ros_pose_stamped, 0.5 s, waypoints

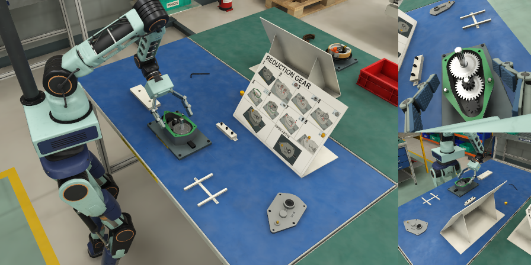R 400 -75 77, 12 -80 -58, -99 -15 0, 116. Base. Camera -28 -1157 1057, 32 67 -67, 90 -45 -1
pose: {position: {x: 0.4003, y: -0.0748, z: 0.0768}, orientation: {x: 0.675, y: -0.580, z: 0.346, w: 0.297}}
gripper: {position: 0.1157}
base: {forward: 0.0000, left: 0.0000, turn_left: 0.000}

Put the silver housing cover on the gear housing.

pose: {position: {x: 0.4004, y: -0.0743, z: 0.1271}, orientation: {x: 0.675, y: -0.581, z: 0.346, w: 0.296}}
